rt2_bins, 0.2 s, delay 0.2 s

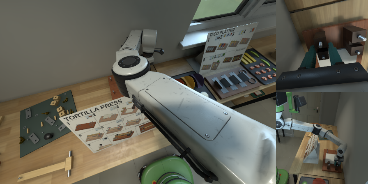R 931 -18 95, 1 0 -100, -100 -1 -1, 37. Base. Head -17 63. Camera 503 176 618, 43 -13 -89, -29 -96 0

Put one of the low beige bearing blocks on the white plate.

0 129 158 139 128 128 128 156 128 128 128 128 128
